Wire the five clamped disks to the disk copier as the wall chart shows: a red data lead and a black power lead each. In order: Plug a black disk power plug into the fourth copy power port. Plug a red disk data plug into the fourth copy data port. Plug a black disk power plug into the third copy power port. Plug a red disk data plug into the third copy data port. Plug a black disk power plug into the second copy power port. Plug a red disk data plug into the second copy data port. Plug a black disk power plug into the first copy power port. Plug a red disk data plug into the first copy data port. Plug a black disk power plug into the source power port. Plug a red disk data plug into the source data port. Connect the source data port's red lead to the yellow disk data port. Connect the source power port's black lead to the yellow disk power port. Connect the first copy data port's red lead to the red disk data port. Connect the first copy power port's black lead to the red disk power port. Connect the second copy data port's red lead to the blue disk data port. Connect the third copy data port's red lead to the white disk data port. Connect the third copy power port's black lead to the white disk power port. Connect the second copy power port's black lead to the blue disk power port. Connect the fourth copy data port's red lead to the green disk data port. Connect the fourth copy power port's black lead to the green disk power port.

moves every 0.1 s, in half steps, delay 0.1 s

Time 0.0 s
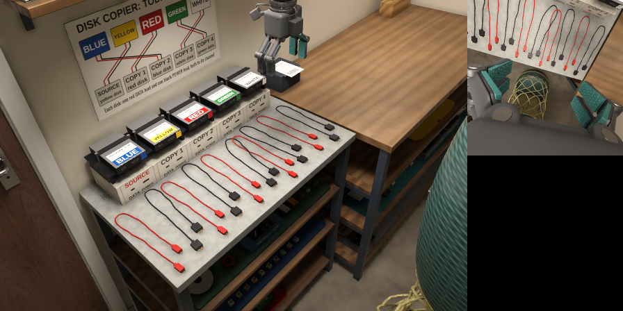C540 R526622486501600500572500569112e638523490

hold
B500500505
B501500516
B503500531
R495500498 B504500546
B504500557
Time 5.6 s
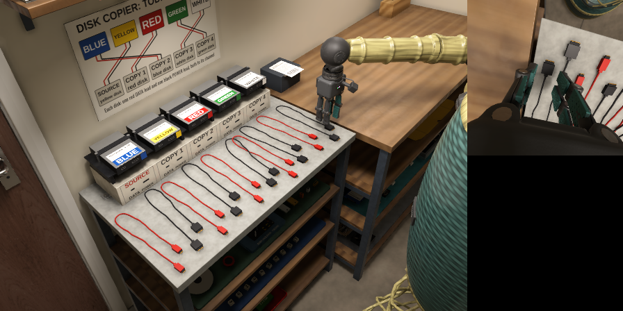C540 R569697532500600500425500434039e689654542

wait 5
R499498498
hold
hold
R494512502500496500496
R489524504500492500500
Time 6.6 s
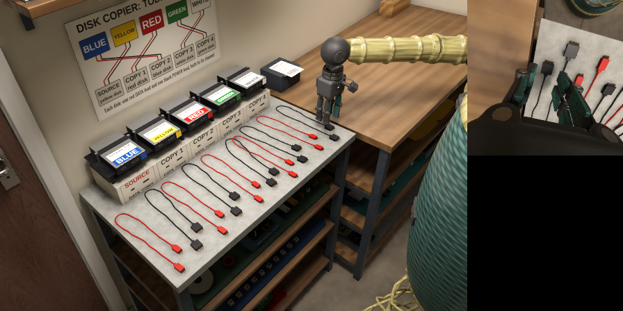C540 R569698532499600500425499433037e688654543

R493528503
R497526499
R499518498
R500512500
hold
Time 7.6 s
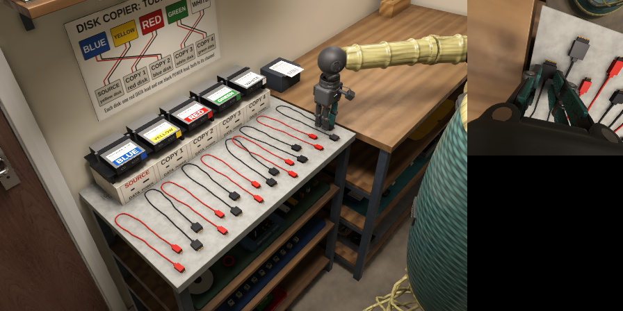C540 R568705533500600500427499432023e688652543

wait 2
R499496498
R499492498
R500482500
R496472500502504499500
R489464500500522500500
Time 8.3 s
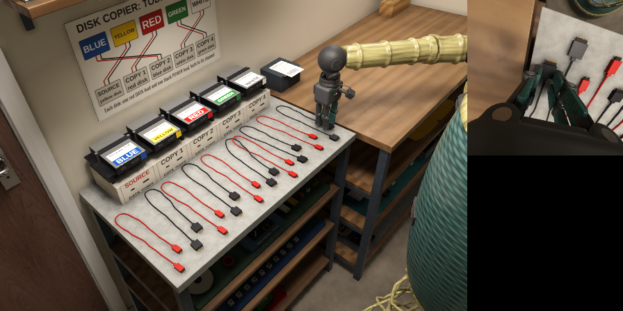C540 R568702533499600500427499432023e687652543

R482458503499544498500
R474460506499564498500e473470519
R468466506500578500500
R464472508499588503500
R461476509498592501500
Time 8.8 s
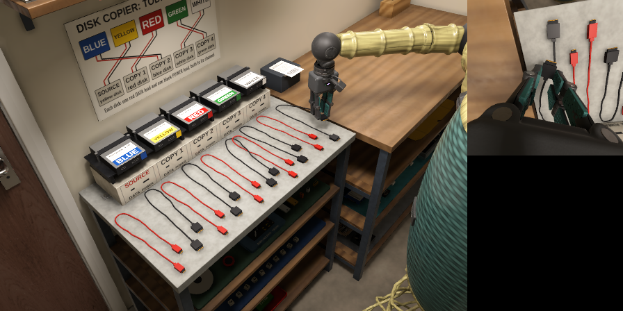C540 R561692534500600500402500481023e680642548

R457482511498596501500
R457488511500596500500
R457492511501598502500
R456494513501598502500
R456498513498600501500
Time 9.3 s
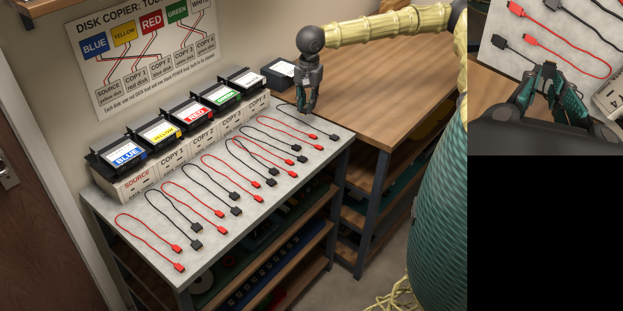C540 R549689538500600500426500568023e667623553

R457502515498602501500
R457504517501600502500
R457506517501598502500
R458510519499596503500
R461512520499592503500e456472503
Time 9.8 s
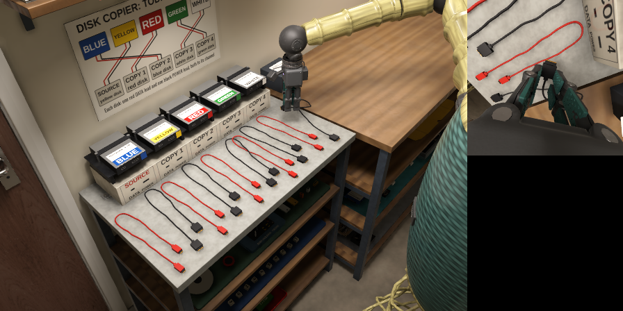C540 R537690543500600500514500599023e653609555

R463514521500584500500e456474503
R465514520500574500500e455474501
R469514519501550502500
R474514517501524502500
R484512513
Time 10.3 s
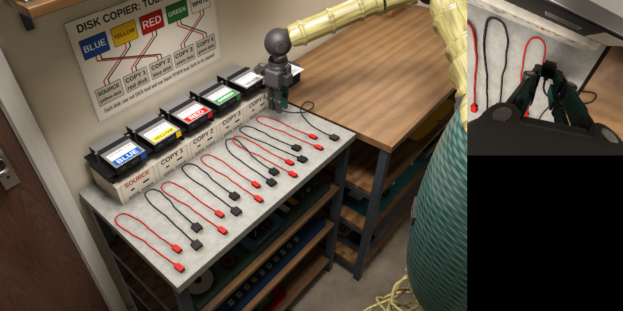C540 R527694548500600500571500571023e642602555

R487508511
R492504507
R495502504
hold
R498500501
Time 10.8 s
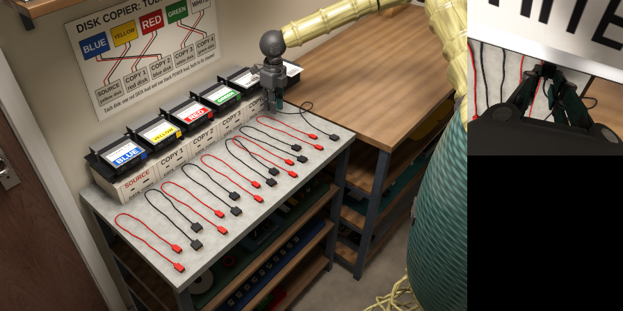C540 R525696551500600500572500570023e639602555

hold
R499500498
hold
hold
hold
R496500501499504496500
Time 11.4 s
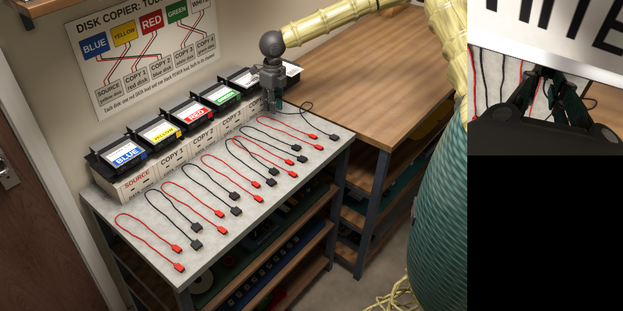C540 R524697551500600500572500570023e639601555

R491500506498506494500
R488500507
R489500511
R491498510
R490498508
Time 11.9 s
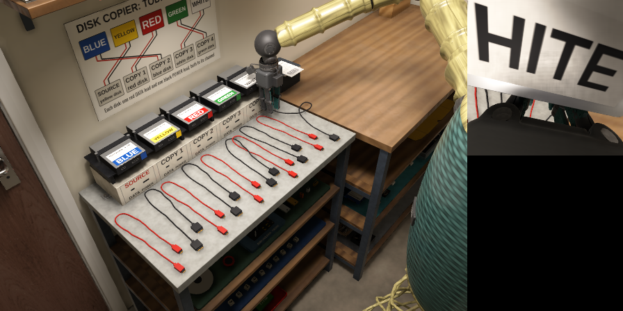C540 R522697553502600499573499568023e634599554

R488502509
R487502511
R487502511
hold
R496502501503500501500
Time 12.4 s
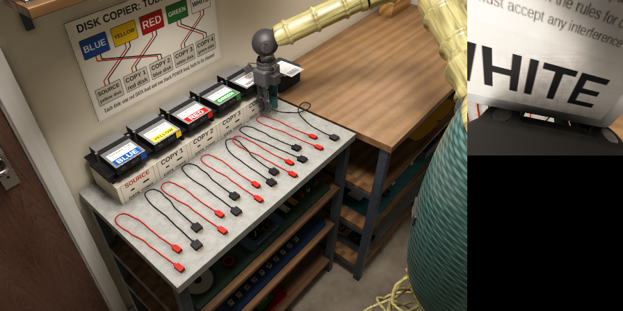C540 R521697555503600498573499568023e632598554

R501502497
hold
hold
R501500497500500500510e501508502
hold
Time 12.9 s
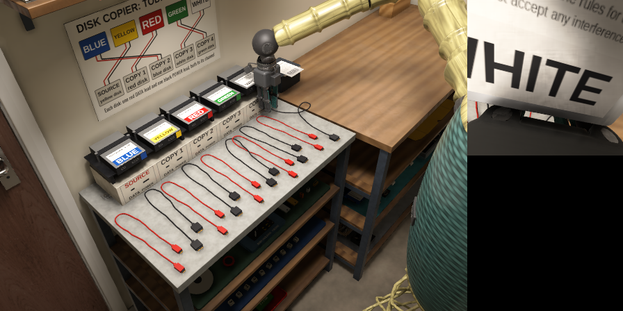C540 R521697555503600500573498568024e633599554

hold
hold
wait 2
R499496498
R501492497
R504482494
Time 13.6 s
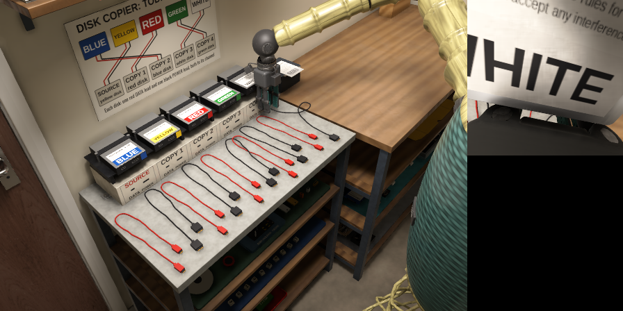C540 R521696554503600500573498568033e633599554

R508474493500500500497
R512468487
R518464480500494500500
R523468471500464500500
R529476469500434500500e535518501
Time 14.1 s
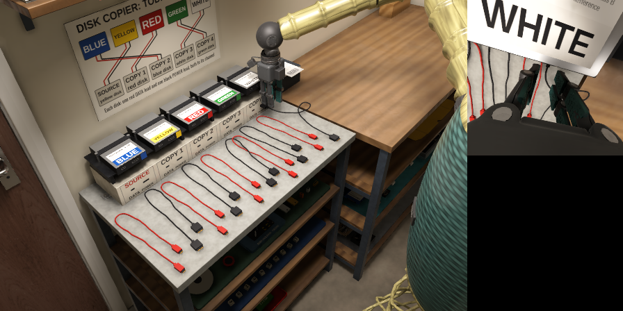C540 R525688550502600500565499576030e640599554

R530482467500418500500e538526502
R530488467500410500500e535524501
R532492466502406499500e532522500
R531494464502402499500e532526500
R533496463500398500500e534530499
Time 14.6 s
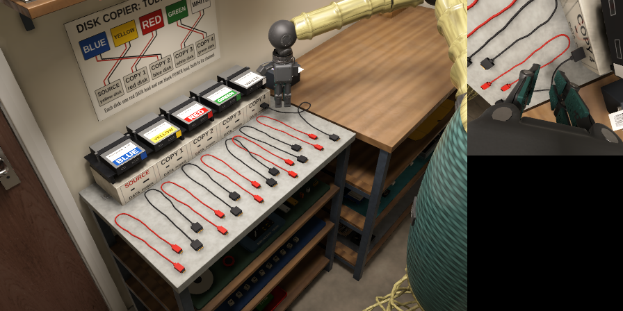C540 R534685541501600502483498598030e651606555

R531500464500396500500e536528499
R531502464499394498500e530532499
R531504464499394498500e530536499
R531508464500394500500
R533510463500396500500
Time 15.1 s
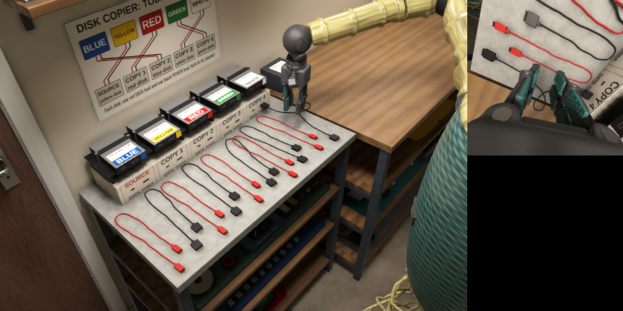C540 R543686531499600501407499537030e661616554

R531514464499398498500
R528516467501402497500
R526520468502410499500
R525522471500416500500
R519524477499428498500
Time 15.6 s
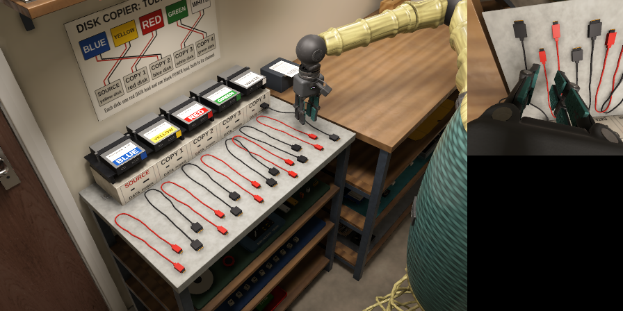C540 R551691522499600501414499449030e667624553

R513524484499446498500
R507522491499468498500
R504516494500486500500
R501510497
R501506497
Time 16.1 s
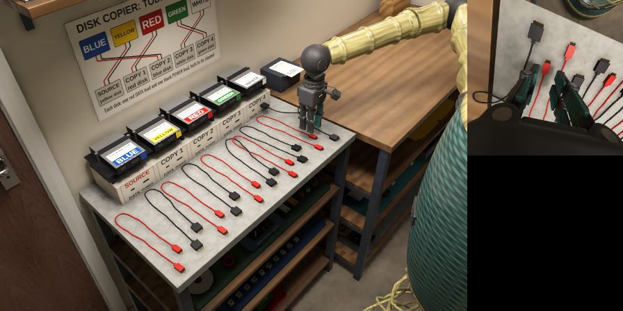C540 R553697520500600500432500427030e668625553

R499504498
hold
hold
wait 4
R498510505500500500496
R493522509500498500500
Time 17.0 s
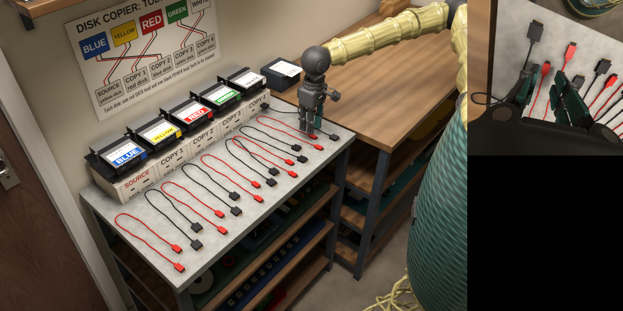C540 R553697520500600500431500427030e668625553

R494528507
R496524501
R500516500
R500512500
hold
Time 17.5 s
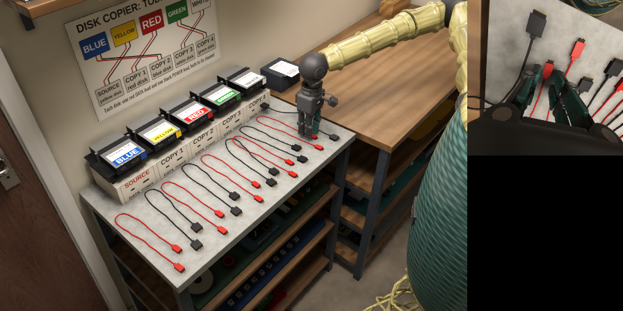C540 R552704522500600500432500427026e666624553

R499502498
R501500497500500500474
hold
hold
hold
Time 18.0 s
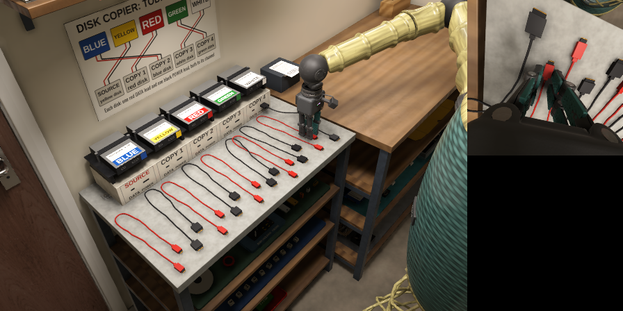C540 R552705522500600500432500427014e666624553

hold
hold
R499496498
R497492499
R498484501
R498474501500504500500
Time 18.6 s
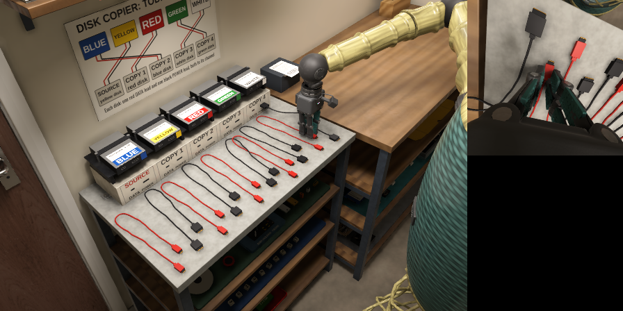C540 R552703522500600500432500427014e666624553

R494464500500522500500
R486460503500544500500
R480462508500566500500
R476466510500582500500
R472470511499590498500
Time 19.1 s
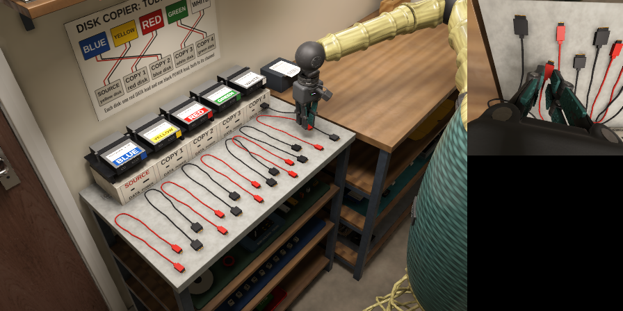C540 R548693523500600500405500468014e663619554

R465476514498594501500
R461482516498600501500e465464503
R462488517500602500500e460466503
R462494517500602500500e465468503
R462496517500602500500
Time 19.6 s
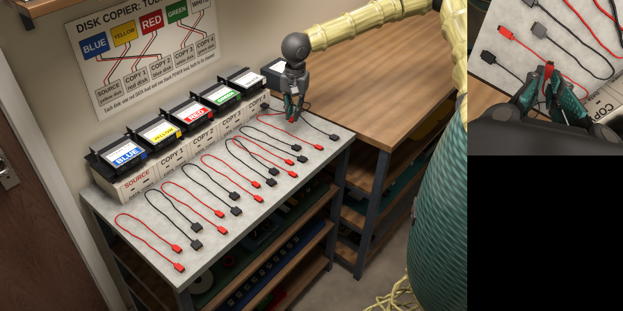C540 R537689528500600500419500558014e652609555

R462500519501604502500
R463504521499604503500
R463508521498604501500e463478500
R463508521500600500500e459480499
R464512523500596500500e461480498
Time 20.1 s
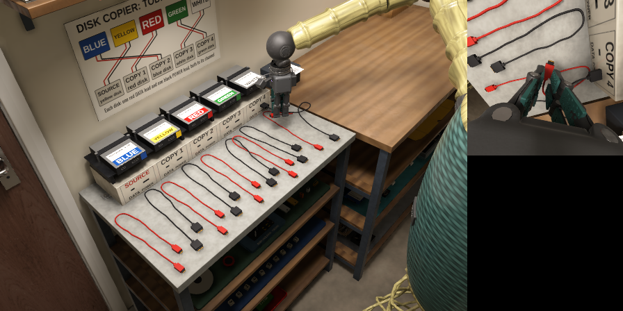C540 R527690534500600500504500600014e641601554

R466512522501594502500e462480498
R468516521501586502500e462486498
R470516523500574500500
R476514520498548501500
R479512517501522502500
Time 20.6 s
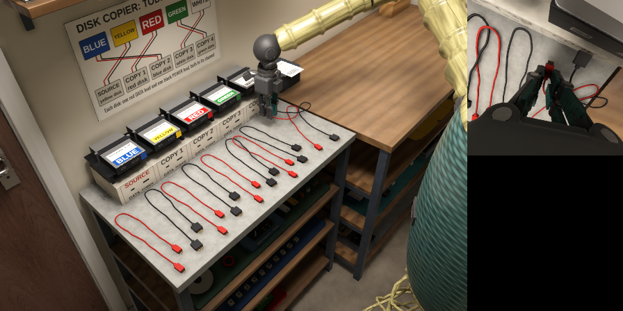C540 R518695541501600500569500572014e630596554

R484510513
R490508508
R493504505500500500500
R495502504
hold
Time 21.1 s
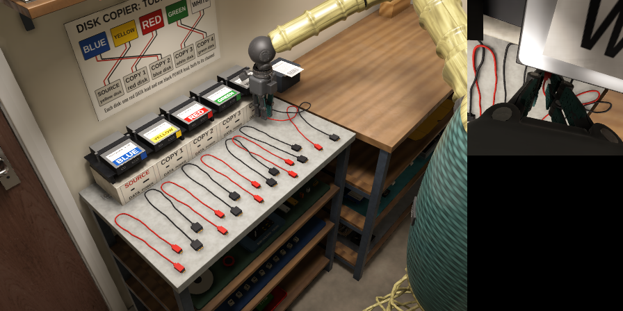C540 R515697543500600500572500570014e627596553

hold
hold
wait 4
R496498501499502498500
R493496505497504499500
R492496507
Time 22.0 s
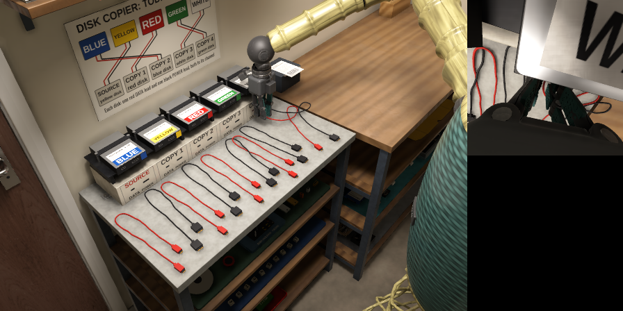C540 R514697544501600499573500569014e626595553

R493498509
R492500507
R491500506
R488500509
R486500514
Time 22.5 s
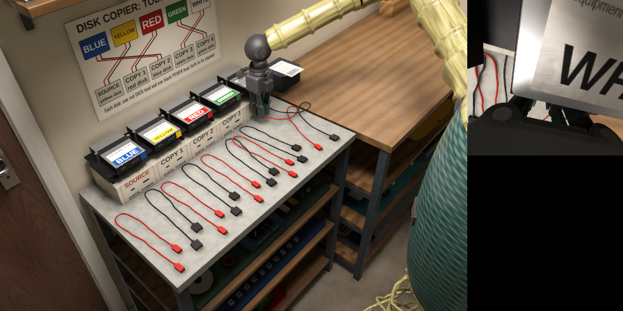C540 R513696546501600498573500568014e624595553

R486502514
hold
R494502502
R499502498503500501500
hold
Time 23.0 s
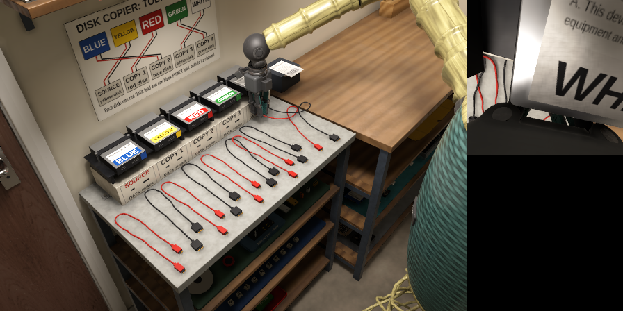C540 R512696546501600499573500568014e623594553

R499500498
R501500497e505508502
hold
hold
R499500498500500500510
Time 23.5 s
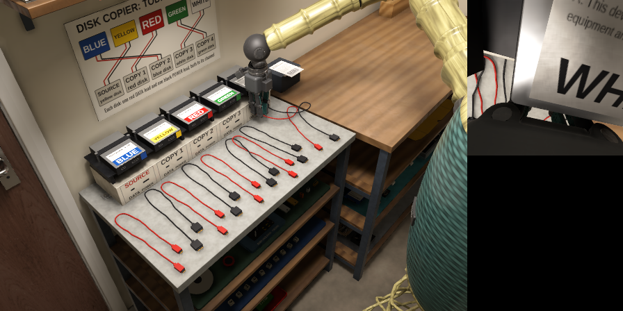C540 R512696546501600499573500569014e624595553

hold
hold
hold
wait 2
R501496497
R501492497
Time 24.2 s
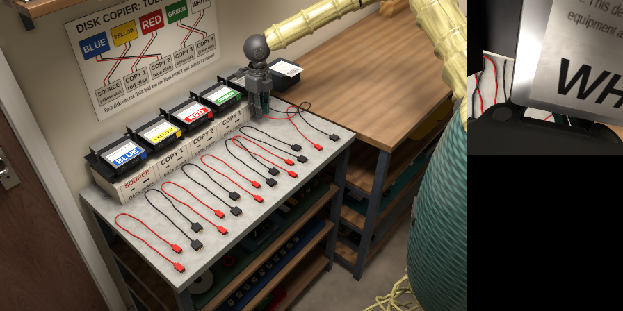C540 R512697546501600499573500569024e624595553

R503484497
R504476494500500500515
R510470487
R516466481500496500500
R520470475500474500500
